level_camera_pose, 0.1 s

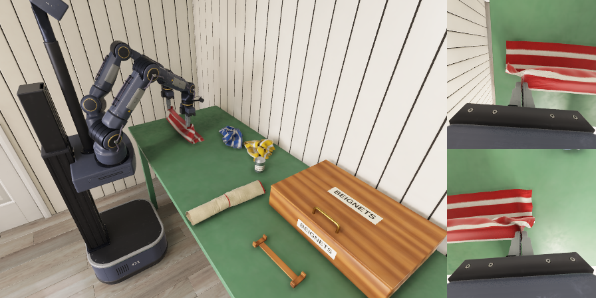R -218 671 1303, -6 100 -3, 53 0 -85, 3. L -385 672 1570, -6 100 -3, 53 0 -85, 3. Base. Camera 794, 0 55 84, 100 1 0
R445668576494600497553500415003 L404668643494600497553500415003 B500500500

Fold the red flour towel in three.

R448669578492600496553500415003 L407669644493600495553500415003
